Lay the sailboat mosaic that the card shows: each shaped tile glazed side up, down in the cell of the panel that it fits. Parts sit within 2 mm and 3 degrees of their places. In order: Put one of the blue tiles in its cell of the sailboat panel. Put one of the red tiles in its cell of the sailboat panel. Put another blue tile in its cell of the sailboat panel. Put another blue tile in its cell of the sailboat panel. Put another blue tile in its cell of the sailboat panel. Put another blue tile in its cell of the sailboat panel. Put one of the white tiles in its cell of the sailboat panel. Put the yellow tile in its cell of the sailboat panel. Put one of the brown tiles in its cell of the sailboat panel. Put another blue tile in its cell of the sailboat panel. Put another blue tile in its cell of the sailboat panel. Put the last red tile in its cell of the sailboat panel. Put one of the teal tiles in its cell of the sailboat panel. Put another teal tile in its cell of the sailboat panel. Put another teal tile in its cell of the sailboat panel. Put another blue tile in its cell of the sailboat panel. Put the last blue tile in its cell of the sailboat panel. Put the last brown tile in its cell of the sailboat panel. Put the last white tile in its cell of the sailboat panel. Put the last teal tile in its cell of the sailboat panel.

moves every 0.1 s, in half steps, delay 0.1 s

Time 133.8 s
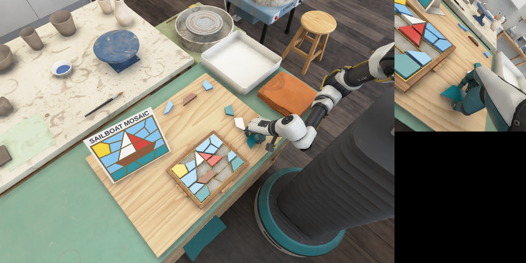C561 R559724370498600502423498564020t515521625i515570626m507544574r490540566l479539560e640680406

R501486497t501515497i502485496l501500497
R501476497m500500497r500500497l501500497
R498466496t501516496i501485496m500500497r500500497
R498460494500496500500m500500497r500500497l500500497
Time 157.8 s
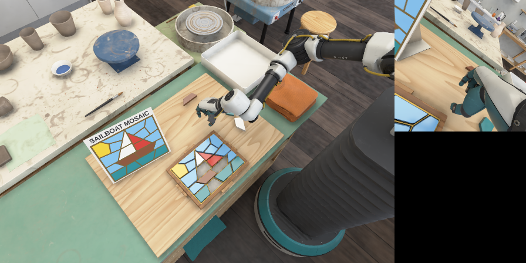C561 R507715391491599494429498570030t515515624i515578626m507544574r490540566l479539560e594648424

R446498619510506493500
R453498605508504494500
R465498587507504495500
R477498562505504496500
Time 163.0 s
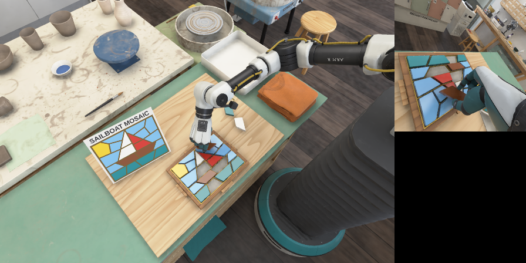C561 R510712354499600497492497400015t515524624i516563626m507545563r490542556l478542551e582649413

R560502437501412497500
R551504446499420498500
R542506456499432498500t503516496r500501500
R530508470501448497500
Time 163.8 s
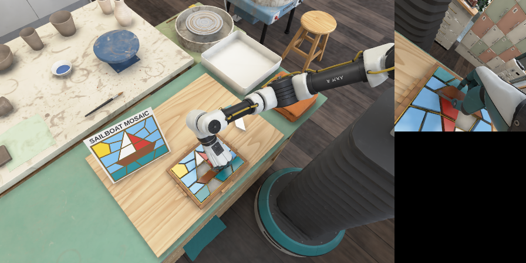C561 R524717339502600497567497426015t516524624i516563626m507545563r490543556l478542551e578664384

R503500501
hold
hold
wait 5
R506500498500496500500
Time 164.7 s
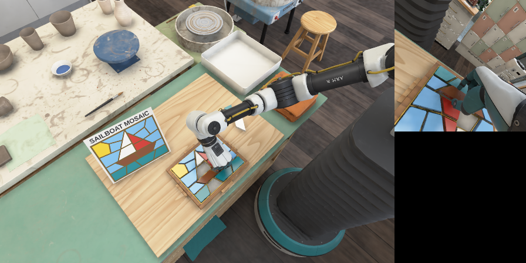C561 R524718339502600498567497426015t516524624i516563626m507545563r490543556l478542551e578665383

R507502495500492500500
R505502496
R504498498
hold
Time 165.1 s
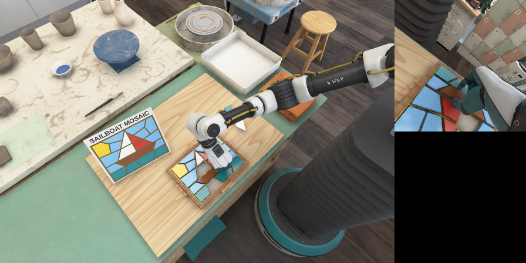C561 R524719338502600498569497428015t516524624i516563626m507545563r490543556l478542551e578665381

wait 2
R502498499t500508499i500492498
Rt499500500i500499500
Rt500498500i500502500
Rt500496500i501504500
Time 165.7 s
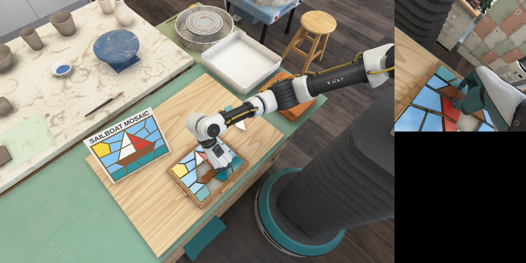C561 R524719338502600498569497428016t516524625i515564626m507545563r490543556l478542551e578665381

R502492499t500490499i500513499m500500502r500499502l500499501
R502486499t500483499i500518499m500499506r500497503l501497503
R503480501t499489500i499514500r500498506l500499504
R504478505500496500500t499497500i499506500m499500506l500499503
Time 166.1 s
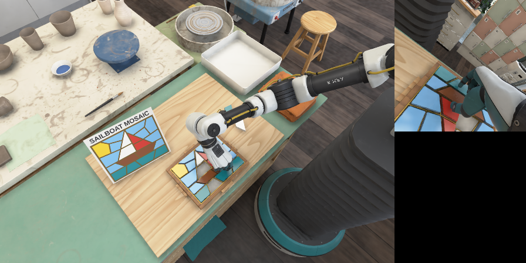C561 R524718338502600498569497428031t516514624i516576625m507545565r490541558l478541552e578665381

R515482526497484503500m499500506r500500503l500499506
R529486553494470507500t500503500i500499500m500499505r500500502
R543494584491454508500r500500502
R549498603486444508500r500500502
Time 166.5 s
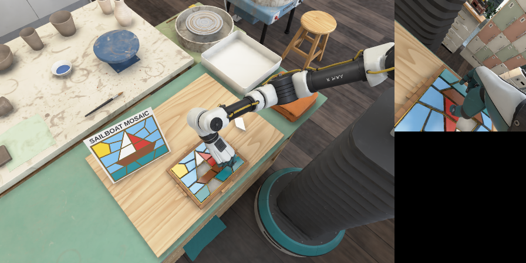C561 R527715344500600496577498436037t515511624i515582625m506544573r490540562l478539558e579663388

R552500612483440507500m500500501r500500502l501500501
R551498609483440505500r500500502
R551498609482438503500
R549500603483440501500
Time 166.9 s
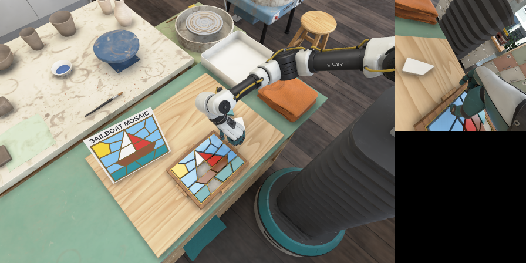C561 R537715366498599484596498474036t515512624i515582626m506543574r490540565l479539560e583653410

R542500593485446500500
R535498576488456498500
R526498556490468498500
R518496536495480498500
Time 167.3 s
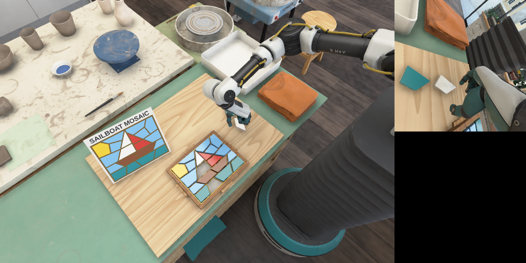C561 R545716385505596474599498513036t515512624i515582626m506543574r490540566l479539560e583636422

R510496518497490499500
R504496505500496500500
hold
hold
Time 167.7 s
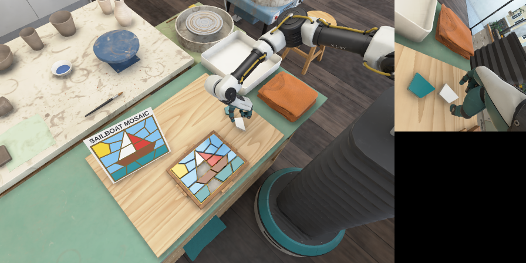C561 R548716390509595472597498523036t515512624i515582626m506543574r490540566l479539560e583631424

R502516499t500505500i500495500
R500536500
R501538497i500495500
R503528497t500504500i500495500
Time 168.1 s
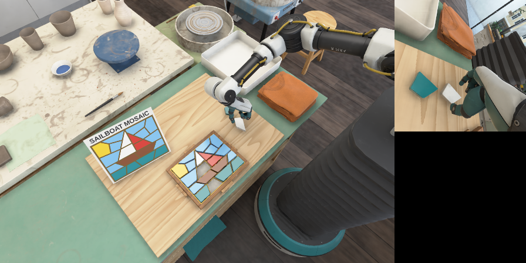C561 R548720390509595472597498523031t515515624i515578626m506543574r490540566l479539560e585638423

R504516498t500504500i500495500
R502508499i500494500
Rt500504500i500494500
Rt500504500i500494500
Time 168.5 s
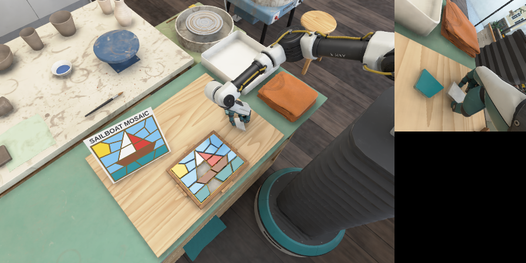C561 R548724390509596472597498522024t515519624i515572626m506543574r490540566l479539560e587645420

Rt500504500i500499500
Ri501494498m500500499l500500499
R501496497t500509498i501489497m500500497r500500498l500500498
R501494497t501514497i502484496r500500497l501500497
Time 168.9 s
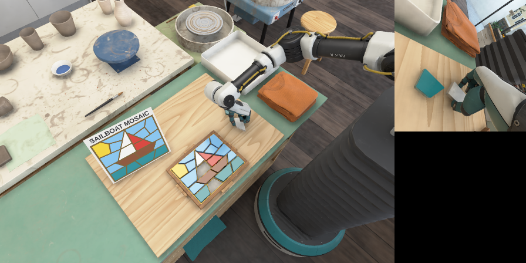C561 R548724390509596472597498522021t515521625i515570625m506543574r490540566l479539559e587645420

R501484497m500500497
R502474499t501515497m500500497r500500497l501501497
R502464499m500500497r500500497
R499460494500502500500m500500497l500500498
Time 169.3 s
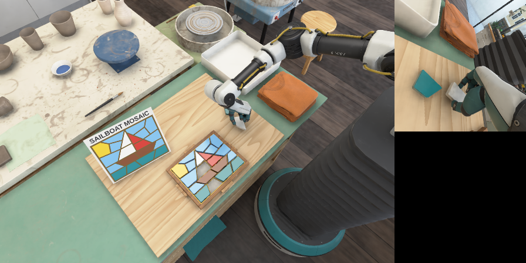C561 R547721390509596472597498523020t515521624i515568625m507544570r490540562l479539556e586642421

R484464472500512500500m500500497r500500497l500500498
R464474446500526500500
R440486417500542500500m500500497r500501497l500501498
R425494397500554500500
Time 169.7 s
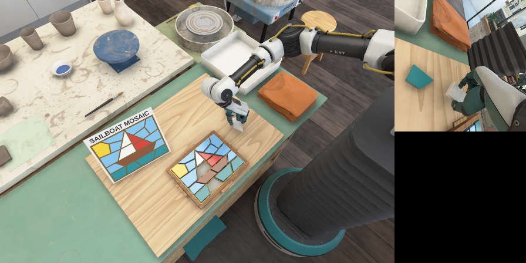C561 R542715383505596471600498510020t515521624i515568625m507544567r491540559l479540554e584640421

R419496387500556500500
R417496383500558500500t502515497m500501498r499501499l500501499
R417496383500560500500
R419496387501558502500
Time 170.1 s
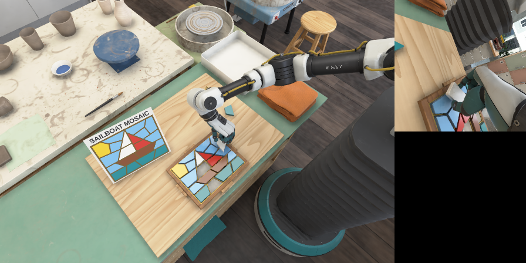C561 R524715360494596472595497469020t515521624i515568625m507544564r490541557l479541552e579656401

R428496398501552502500r500501499l500501499
R442496416499544503500
R457500440500534504500
R472504460502522504500
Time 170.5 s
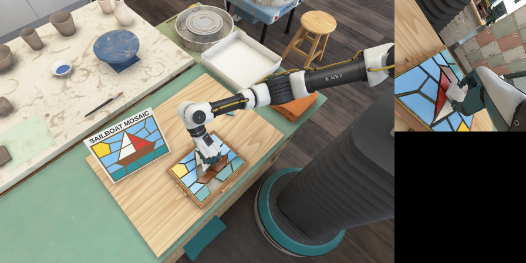C561 R509715340485596475579496438021t515521624i515568625m507545563r490542556l478542551e572659382

R487510480501512502500
R497510493
R502506499
hold
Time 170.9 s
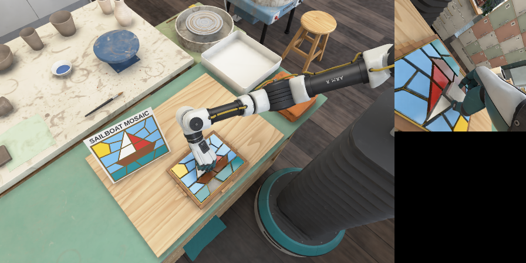C561 R506718336482596477574497432021t516521624i515568625m507545563r490542556l478542551e571659376

hold
R507500501
R507502501
hold
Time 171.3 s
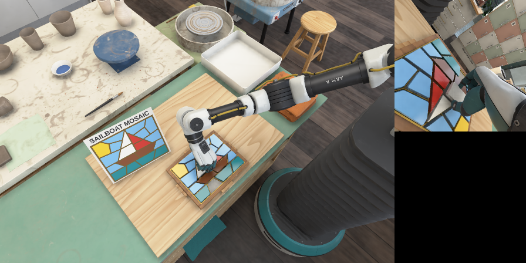C561 R506718336482596477574498432021t516521624i515568625m507545563r490542556l478542551e571659376

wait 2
R504498498t501508499i501493499
R504498498500502500500t500499500i500499500
R504498498t500498500i500502500
Rt500496500i500504500
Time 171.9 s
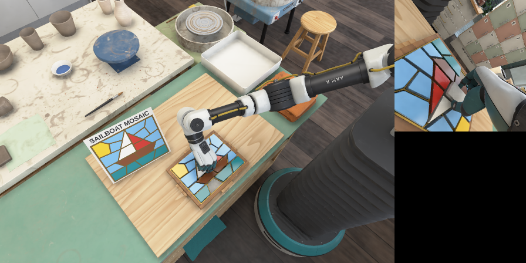C561 R507719336482596477573498432022t515520624i515569626m507545563r490542556l478542551e572660376

R503492501t500490500i500511500m500499503r500499502l500499501
R503486501t500489500i500512500m500500506r500497503l500500503
R502480499t500494500i500508500m500498507r500498506l500499504
R506478504500498500500t500499500i500502500m500500506r500499504l501497504
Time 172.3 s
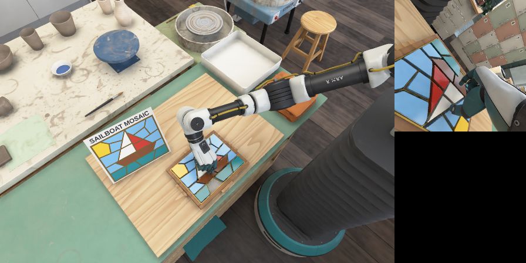C561 R506717336482596477573497432037t515511624i515581626m507544567r490540558l478541553e572659376

R519480529502492499500t500502500m500500505r500500503l501498505
R531486558505486496500r500500502
R543492590508478494500r500500502
R552496611509472492500m500500501r500500502l500500502
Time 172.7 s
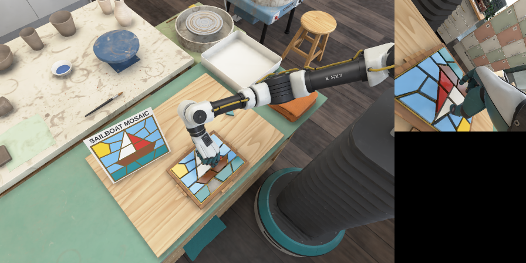C561 R510715344485596478578498437036t515512624i515581626m507544573r490540563l479539558e573659383

R557498619509468492500r500500502
R557496617510468493500r500500502
R557496617513468494500
R557498617515466494500
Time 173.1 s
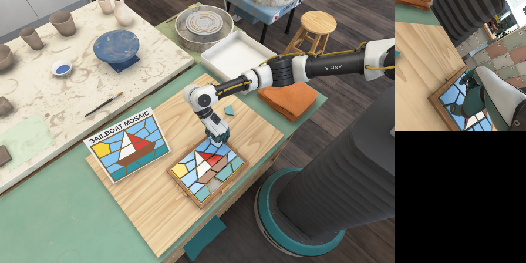C561 R522715369494598483590498456035t515512624i515581626m507544574r490540565l478539560e576655399

R557498617515464494500
R552498612515464494500
R547498604515468496500
R538498584512472497500
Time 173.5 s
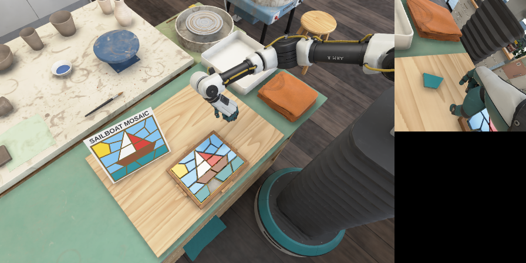C561 R533715394501600493598498480035t515512624i515581626m507544574r490540566l479539560e581646413

R527496563510480498500
R520496541507486497500
R510496519504492498500
hold
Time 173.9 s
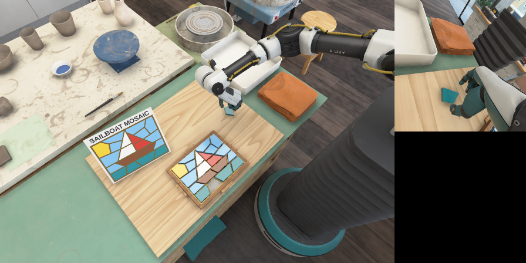C561 R538716406503600499600497494035t515512624i515581626m507544574r490540566l479539560e583639420

hold
hold
hold
R501516502t500505500i500495500
R497534503
